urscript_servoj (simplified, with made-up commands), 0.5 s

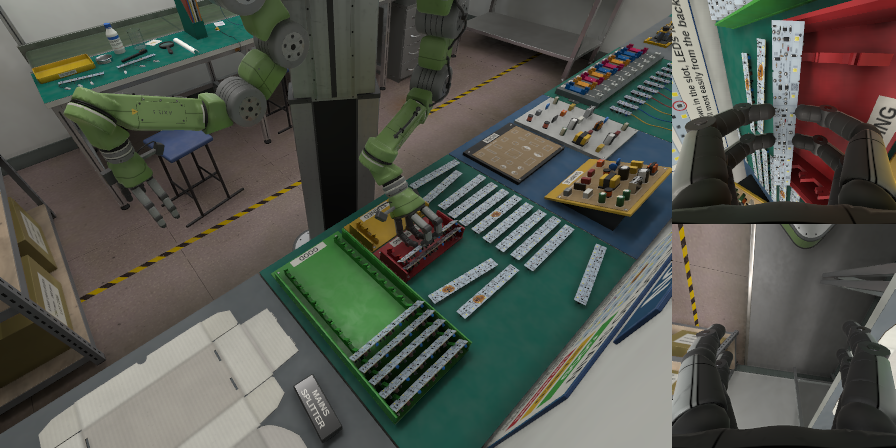R joints 55 -33 73 73 118 150 15, 277 -475 153, 0 0 -100, 67 74 0, 126, tips 18 -74 147, 18 74 147, -18 74 147, -18 -74 147. L joints -37 -45 32 99 107 88 -125, 379 195 45, 61 43 -67, -55 -39 -74, 19, tips 18 18 130, 18 -17 130, -18 -17 130, -18 17 130. Torso joints 759. Base. Camera 914 -38 736, -67 1 -74, 7 100 -4
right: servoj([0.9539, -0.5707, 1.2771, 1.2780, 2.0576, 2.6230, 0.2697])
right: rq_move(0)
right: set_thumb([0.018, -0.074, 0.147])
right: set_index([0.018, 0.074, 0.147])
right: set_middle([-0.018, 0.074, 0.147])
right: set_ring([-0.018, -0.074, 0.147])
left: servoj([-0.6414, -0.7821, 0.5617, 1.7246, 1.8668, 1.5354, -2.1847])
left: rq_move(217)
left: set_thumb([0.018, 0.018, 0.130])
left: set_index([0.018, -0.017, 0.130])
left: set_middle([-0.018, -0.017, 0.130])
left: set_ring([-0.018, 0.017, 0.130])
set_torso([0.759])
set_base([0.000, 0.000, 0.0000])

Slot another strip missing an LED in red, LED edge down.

left: servoj([-0.6971, -0.7824, 0.5428, 1.7086, 1.8591, 1.5563, -2.1279])
left: rq_move(247)
left: set_thumb([0.018, 0.017, 0.129])
left: set_index([0.018, -0.013, 0.128])
left: set_middle([-0.018, -0.013, 0.129])
left: set_ring([-0.018, 0.012, 0.128])
set_base([0.000, 0.000, -0.0001])
